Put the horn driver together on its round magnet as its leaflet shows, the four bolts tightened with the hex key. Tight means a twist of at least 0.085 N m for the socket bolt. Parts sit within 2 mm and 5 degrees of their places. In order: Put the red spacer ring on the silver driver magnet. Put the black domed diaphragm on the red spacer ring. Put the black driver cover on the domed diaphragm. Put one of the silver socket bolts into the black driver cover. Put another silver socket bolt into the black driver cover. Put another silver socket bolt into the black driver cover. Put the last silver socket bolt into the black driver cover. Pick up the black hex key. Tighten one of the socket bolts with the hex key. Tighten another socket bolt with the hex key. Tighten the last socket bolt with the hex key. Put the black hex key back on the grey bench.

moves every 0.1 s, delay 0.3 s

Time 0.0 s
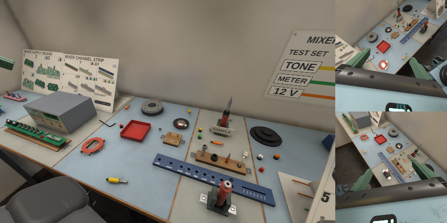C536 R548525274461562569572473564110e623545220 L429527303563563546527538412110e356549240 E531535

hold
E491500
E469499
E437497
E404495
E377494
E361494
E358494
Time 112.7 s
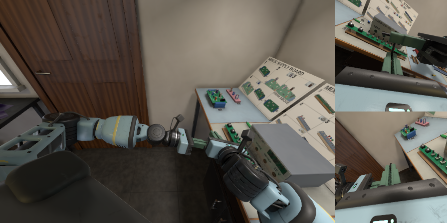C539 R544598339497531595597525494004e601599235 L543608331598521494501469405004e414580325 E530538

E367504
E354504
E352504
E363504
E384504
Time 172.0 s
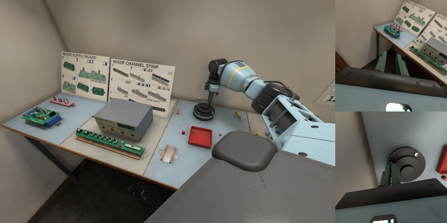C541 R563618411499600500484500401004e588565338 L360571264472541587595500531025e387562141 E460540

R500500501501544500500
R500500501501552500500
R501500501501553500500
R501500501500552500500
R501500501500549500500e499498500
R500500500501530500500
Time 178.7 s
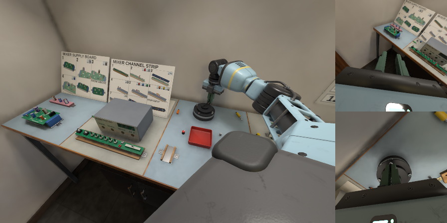C541 R563618411500600500572500431004e589565337 L360571264472541587595500531025e387562141 E460540

R500500500500520500500
R499500501500538500500
R499500501500546500500e499498501
R500500501501547500500
R500500501501547500500
R500500501500547500500
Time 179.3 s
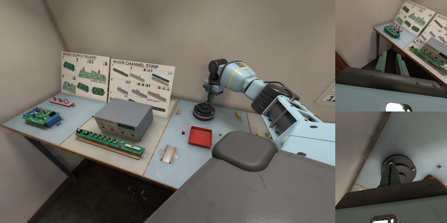C541 R563618411500600499541500409004e588565337 L360571264472541587595500531025e387562141 E460540

R500500501500547500500
R500500501501547500500
R501500501501548500500
R501500501501548500500
R501500501501547500500
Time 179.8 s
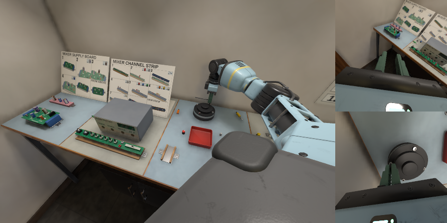C541 R563618411499600500454499411004e588565338 L360571264472541587595500531025e387562141 E460540

R501500501501544500500e500498500
R501500500500527500500
R500500500500510500500
hold
hold
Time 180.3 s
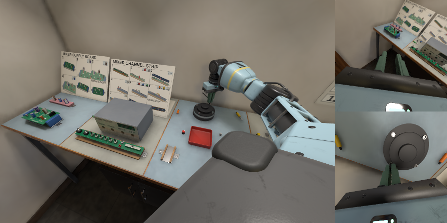C541 R564618412499600501403500475004e588566338 L359571264472541587595500531025e387562141 E460540

R500497500
R500495500500496500500
R500495500500480500500
R499498500499462500500
R499500500499454500500
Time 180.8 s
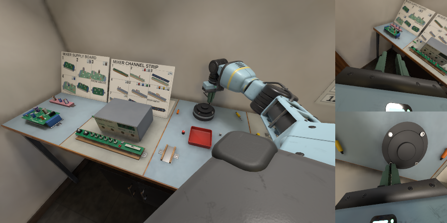C541 R564618412500600501402500478004e588566338 L359572264472541587595500531025e387562141 E460540

R499501499500453500500
R499501499500453500500
R500501499499453500500
R500500499499453500500
R500500499500452500500
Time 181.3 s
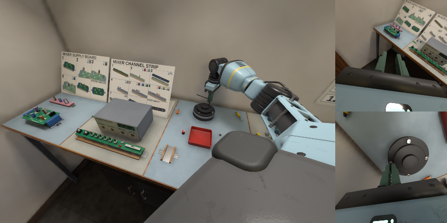C541 R563617411499600500443500418004e588565338 L359572264472541587595500531025e387562141 E460540

R500500499500452500500
R500500499499453500500e502496500
R500500499499453500500
R501500499499456500500
R500502499500472500500
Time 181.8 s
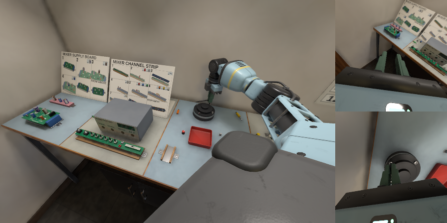C541 R563617411500600500529500404004e588565337 L359572264472541587595500531025e387562141 E460540

R500504500
R500503500
hold
hold
hold
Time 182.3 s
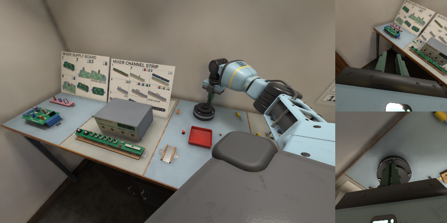C541 R563618410500600500572500431004e589564337 L360571264472541587595500531025e387562141 E460540

R500500500500520500500
R500500501500540500500
R500500501500546500500
R500500501501547500500
R500500501501548500500
R500500501500547500500e499498500
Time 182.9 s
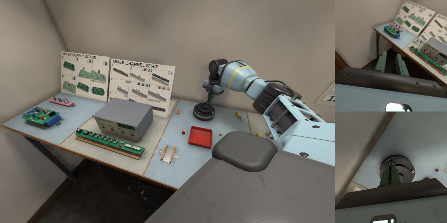C541 R563618410500600500556500417004e589565337 L360571264472541587595500531025e387562141 E460540

R500500501500547500500
R500500501501547500500
R501500501501547500500
R501500501500548500500
R501500501500547500500
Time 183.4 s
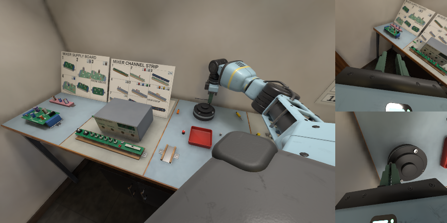C541 R563618411499600500462500407004e588565338 L360571264472541587595500531025e387562141 E460540

R501500501501544500500
R501500500501527500500
R500500500
R500500500500502500500
hold
